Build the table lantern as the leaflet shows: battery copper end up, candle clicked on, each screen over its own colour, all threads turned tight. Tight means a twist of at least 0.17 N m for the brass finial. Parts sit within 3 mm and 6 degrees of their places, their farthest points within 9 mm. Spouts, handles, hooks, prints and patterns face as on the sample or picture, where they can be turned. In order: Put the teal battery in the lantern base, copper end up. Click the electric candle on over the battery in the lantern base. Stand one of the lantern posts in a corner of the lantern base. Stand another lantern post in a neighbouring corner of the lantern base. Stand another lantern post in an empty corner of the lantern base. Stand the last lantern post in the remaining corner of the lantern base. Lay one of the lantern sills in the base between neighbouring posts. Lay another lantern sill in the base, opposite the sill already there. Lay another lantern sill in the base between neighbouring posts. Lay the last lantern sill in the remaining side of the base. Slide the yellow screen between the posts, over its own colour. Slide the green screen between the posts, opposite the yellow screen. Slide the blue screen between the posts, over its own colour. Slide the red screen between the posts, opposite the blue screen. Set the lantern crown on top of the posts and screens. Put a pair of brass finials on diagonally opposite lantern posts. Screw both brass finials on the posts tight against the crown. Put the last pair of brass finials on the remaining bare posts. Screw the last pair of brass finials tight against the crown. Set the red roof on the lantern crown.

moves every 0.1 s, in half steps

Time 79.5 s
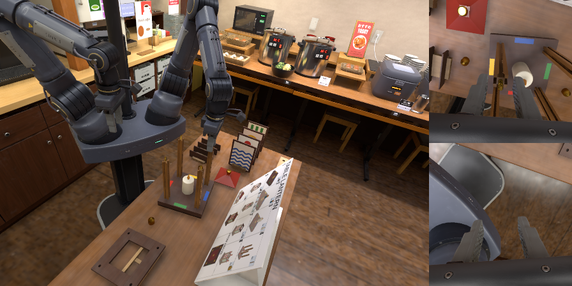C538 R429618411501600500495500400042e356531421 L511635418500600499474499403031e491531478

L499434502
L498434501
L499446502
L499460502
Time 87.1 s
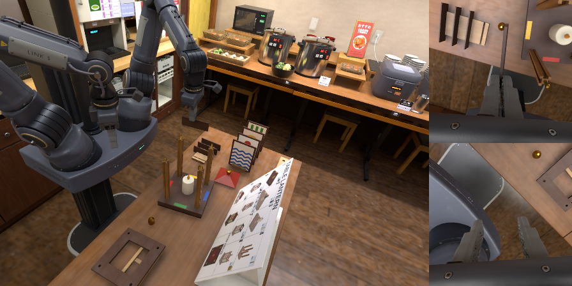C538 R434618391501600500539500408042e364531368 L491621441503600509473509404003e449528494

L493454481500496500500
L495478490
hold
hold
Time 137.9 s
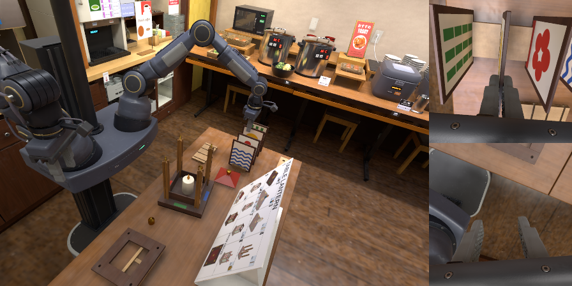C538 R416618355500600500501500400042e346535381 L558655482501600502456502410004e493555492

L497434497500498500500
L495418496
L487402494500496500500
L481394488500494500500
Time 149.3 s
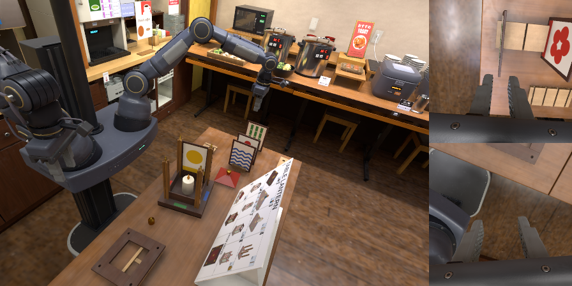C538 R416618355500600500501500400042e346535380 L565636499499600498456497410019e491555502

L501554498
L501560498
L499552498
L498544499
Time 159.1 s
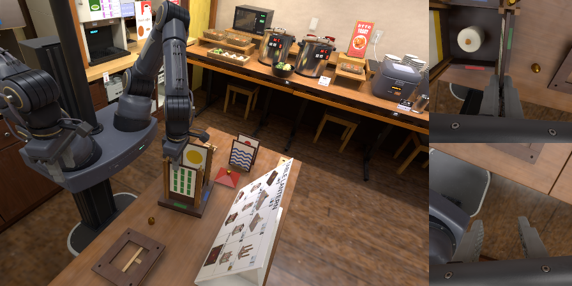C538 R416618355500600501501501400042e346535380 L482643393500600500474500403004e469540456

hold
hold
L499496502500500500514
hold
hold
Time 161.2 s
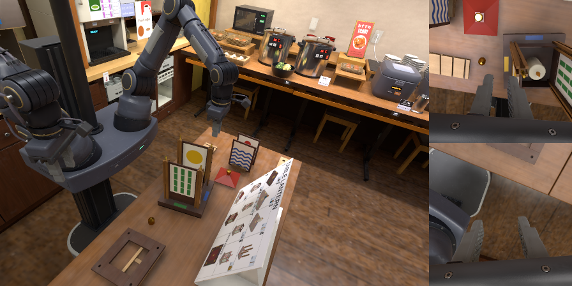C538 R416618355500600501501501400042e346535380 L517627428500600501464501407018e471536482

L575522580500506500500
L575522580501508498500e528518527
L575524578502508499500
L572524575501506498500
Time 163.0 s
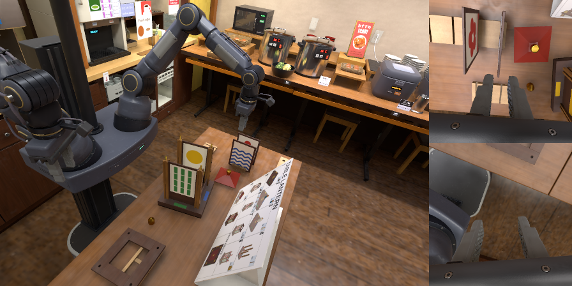C538 R416618355500600501501501400042e346535380 L543635454501600502456502410018e482544489

L499518502
L499536502
L501554502
L501558502
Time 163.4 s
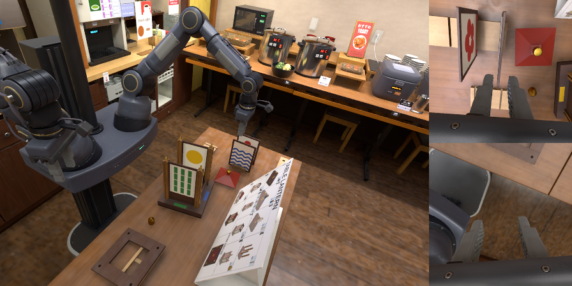C538 R416618355500600501501501400042e346535380 L544644454501600502456502410018e484546488

L501554502
L499544502
L499536502
L498536501500500500489
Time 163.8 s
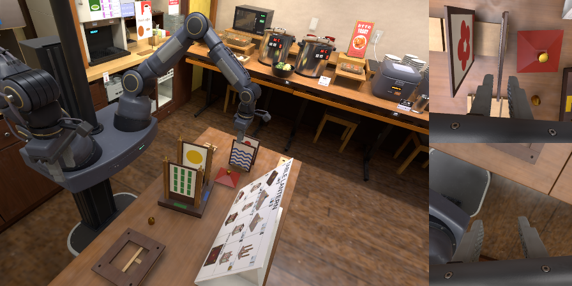C538 R416618355500600501501501400042e346535380 L544654454501600502456502410018e488550487

L499534502
L499530502
L499516502
L498506501498500499497
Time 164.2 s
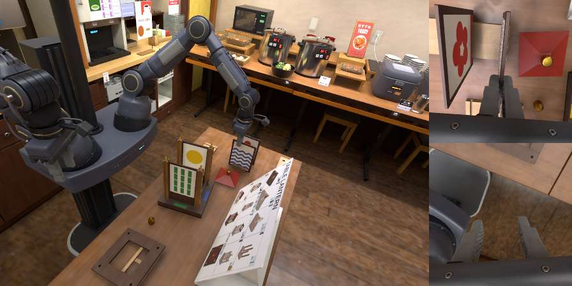C538 R416618355500600501501501400042e346535380 L544658455501600502456503410004e491552486

hold
hold
L498504499500500500509
hold
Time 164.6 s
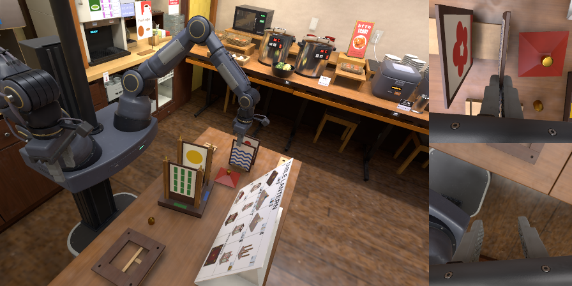C538 R416618355500600501501501400042e346535380 L544658455501600502456502410003e491552486

hold
L498500501
L496486501
L496468499
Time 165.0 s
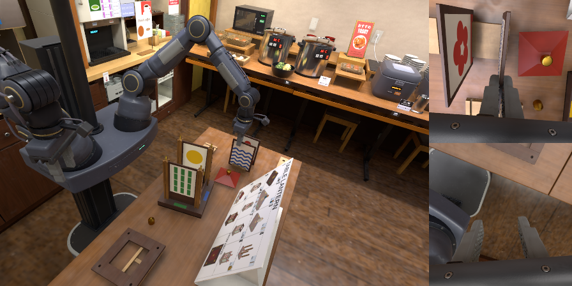C538 R416618355500600501501501400042e346535380 L544657455501600502456502410004e490552486

L497456497
L497456497500504500500
L494456492500512500500
L492456485500522500500
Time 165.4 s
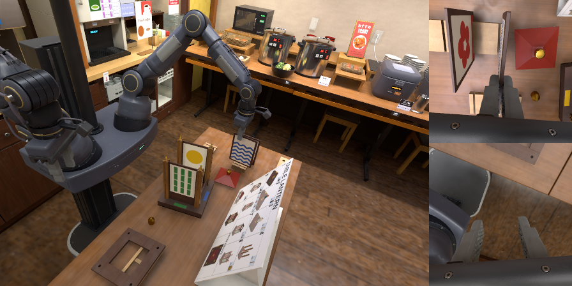C538 R416618355500600501501501400042e346535380 L543648453501600502451502413004e487548487

L489450474500530500500
L485444466500534500500
L481442463499536502500
L481444463499538502500
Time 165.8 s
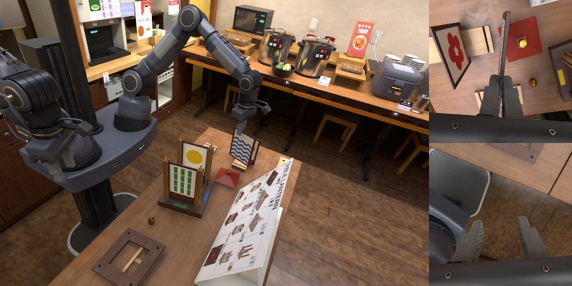C538 R416618355500600501501501400042e346535380 L540636446501600501430502428004e483545488

L481444463500538500500
L481446463498536499500
L480444461498536499500
L482446461500536500500
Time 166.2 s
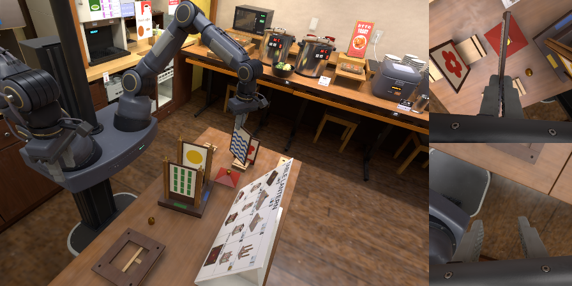C538 R416618355500600501501501400042e346535380 L537625438502600500414502450004e480542487

L483448460499536502500
L481446459499538502500
L480446461500538500500
L480446461500538500500
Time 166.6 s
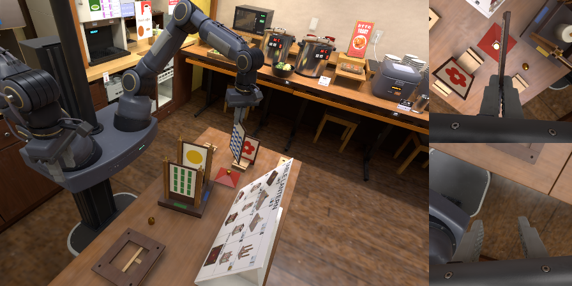C538 R416618355500600501501501400042e346535380 L533613429501600500403501476004e479541485

L480446461500536500500
L481448459500536500500
L480448461500536500500
L480448461499536502500
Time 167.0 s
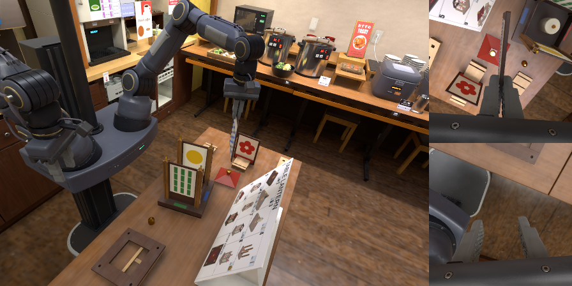C538 R416618355500600501501501400042e346535380 L529602420501600500400501503004e479541481

L481450463499534502500
L483454466500532500500
L486466475500524500500
L490476485500516500500
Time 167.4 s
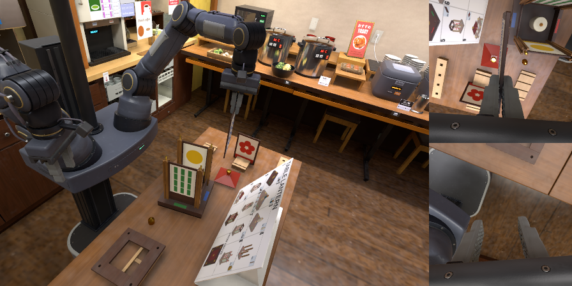C538 R416618355500600501501501400042e346535380 L526594414500600500403500523004e479542476

L494488492500508500500
hold
hold
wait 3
L499498504
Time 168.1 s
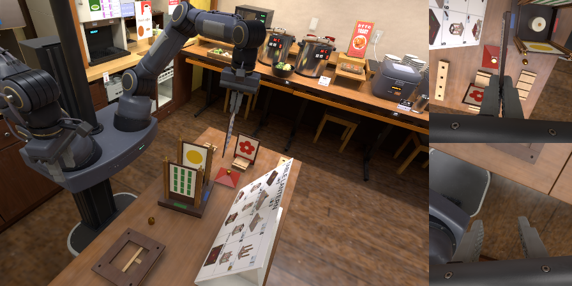C538 R416618355500600501501501400042e346535380 L526593413500600500403500526004e479542475

hold
hold
hold
L484502497
L467504492
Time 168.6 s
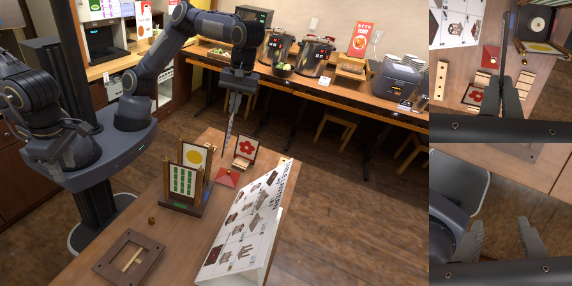C538 R416618355500600501501501400042e346535380 L524594413500600500403500525004e479542476

L446506486
L435510481
L439512482
L452512486
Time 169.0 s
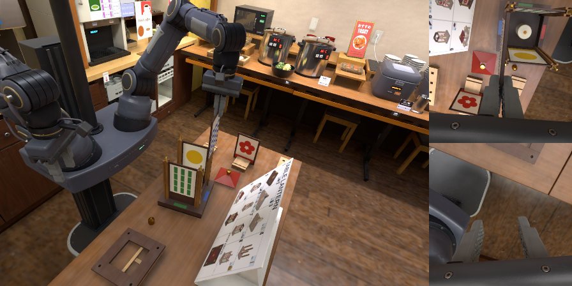C538 R416618355500600501501501400042e346535380 L512596409500600500403500526004e474539477

L471514494e498500508
L484518497
L493524502
L495524503
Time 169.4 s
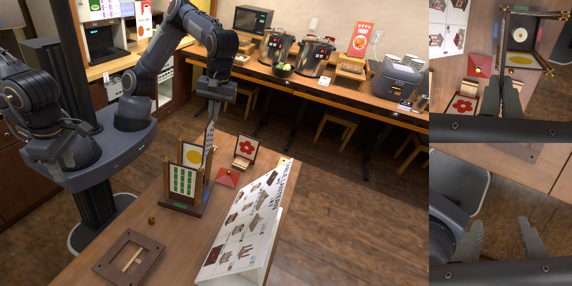C538 R416618355500600501501501400042e346535380 L509601408500600500403500525004e474539478

L498514501
hold
hold
hold
L499504504498502499500
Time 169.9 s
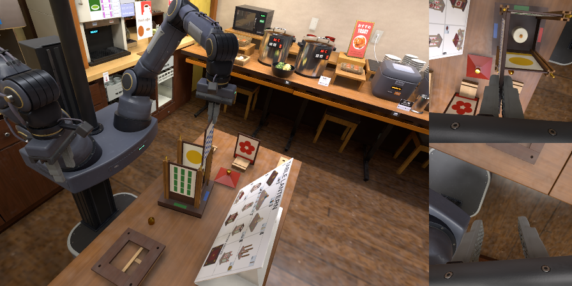C538 R416618355500600501501501400042e346535380 L509602408500600500403500526004e475539478

L499510504
L499514502
L498518501
L498524501
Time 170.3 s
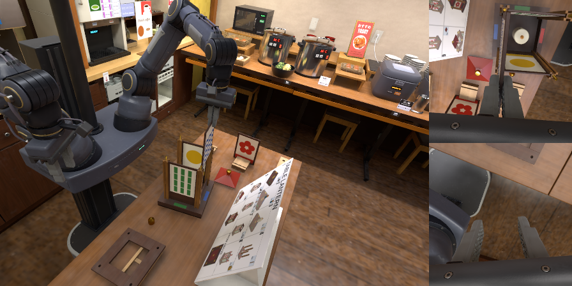C538 R416618355500600501501501400042e346535380 L509606408500600500404500526004e475539479

L497532503
L499540502
L499546502
L499548502
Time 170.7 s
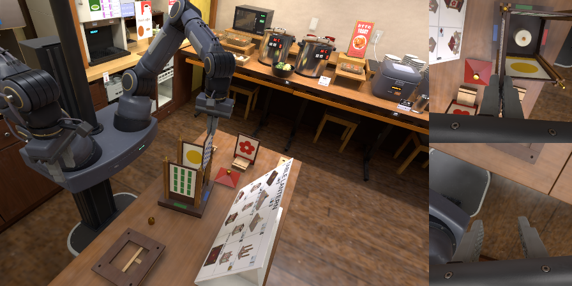C538 R416618355500600501501501400042e346535380 L509615408500600500404500526004e477540478

L498550501
L498554501
L499552502
L499552504
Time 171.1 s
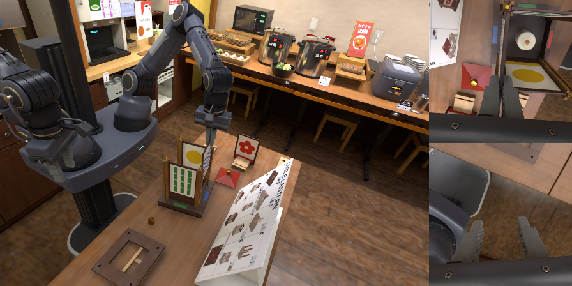C538 R416618355500600501501501400042e346535380 L509626408500600500403500526004e479542477

L497552503
L498552501
L499550502
L499548502
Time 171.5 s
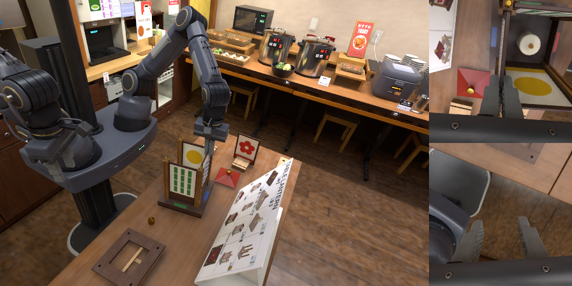C538 R416618355500600501501501400042e346535380 L509638408500600500404500526004e482545474

L499542502
L498530501
L498522501
hold
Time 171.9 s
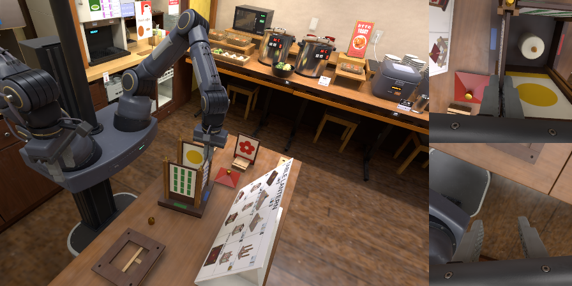C538 R416618355500600501501501400042e346535380 L509643408500600499404500526004e484547473

hold
L499506502
hold
L499504502500500500514
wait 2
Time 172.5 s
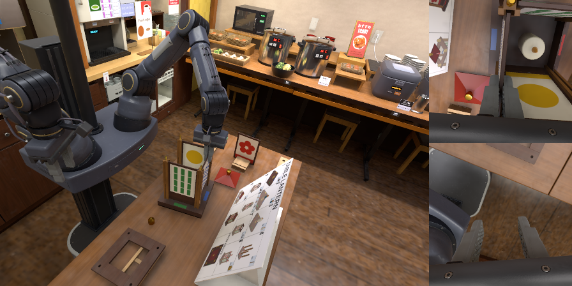C538 R416618355500600501501501400042e346535380 L509644408500600499404500526004e485547473

hold
L499500502
hold
L498492501
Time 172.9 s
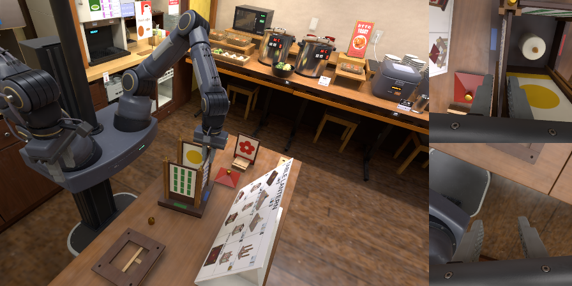C538 R416618355500600501501501400042e346535380 L509644408500600499404500526018e485547472

L498478501
L499464502
L499458502500498500500
L499458504500494500500
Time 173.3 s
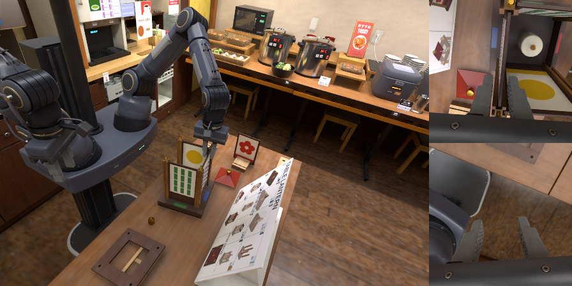C538 R416618355500600501501501400042e346535381 L509638408500600499403500526018e483545474

L504456509500486500500
L511456520500478500500
L519456535500470500500
L530458548501466498500
